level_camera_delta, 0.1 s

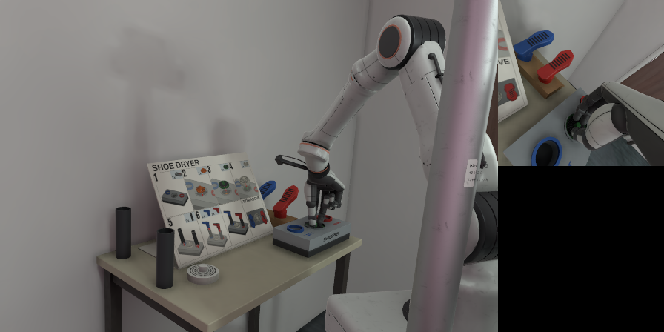R 239 402 1228, 0 100 0, 46 0 89, 15, tips 22 48 176, 34 83 177, 9 85 178, -14 58 85, -31 57 77. Camera 481, 1 19 98, 100 -6 0

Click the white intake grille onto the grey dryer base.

R500496500500500500509t500493500i500508501m500507500r500500503l501499507
